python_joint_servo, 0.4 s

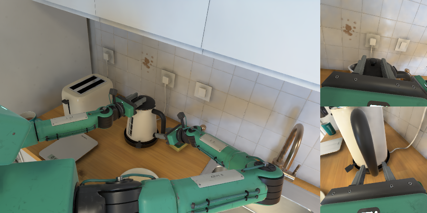R joints 43 82 -65 95 -31 23 -78, 616 -473 999, 70 54 -47, 61 -79 0, 46. L joints 73 -14 -87 59 -24 -23 -84, 702 -374 1150, 64 -77 0, -77 -64 -1, 42. Torso joints 723. Camera -225 -245 1777, 79 -20 -58, -19 -98 7
right.servo_j([0.747, 1.430, -1.128, 1.664, -0.544, 0.401, -1.354])
right.gripper.move(0.046)
left.servo_j([1.274, -0.237, -1.510, 1.037, -0.420, -0.396, -1.468])
left.gripper.move(0.042)
torso.move(0.723)

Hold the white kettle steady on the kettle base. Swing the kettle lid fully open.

right.servo_j([0.747, 1.428, -1.128, 1.666, -0.549, 0.393, -1.356])
right.gripper.move(0.000)
left.servo_j([1.273, -0.252, -1.505, 1.008, -0.430, -0.383, -1.463])
